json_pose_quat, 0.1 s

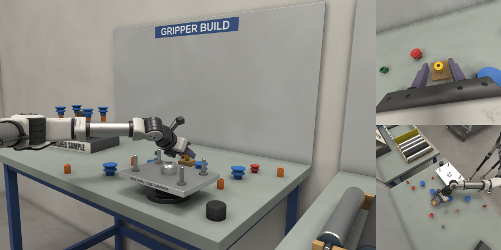R 918 368 45, 76 35 -54, 42 -91 0, 49. Base. Camera 388 -599 335, 48 86 -16, 88 -48 2
{"arm": {"position": [0.918, 0.368, 0.045], "rotation": [0.101, -0.858, -0.190, -0.467], "gripper": 0.049}, "base": [0.000, 0.000, 0.000]}

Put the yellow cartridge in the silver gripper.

{"arm": {"position": [0.918, 0.368, 0.046], "rotation": [0.101, -0.857, -0.190, -0.468], "gripper": 0.009}}
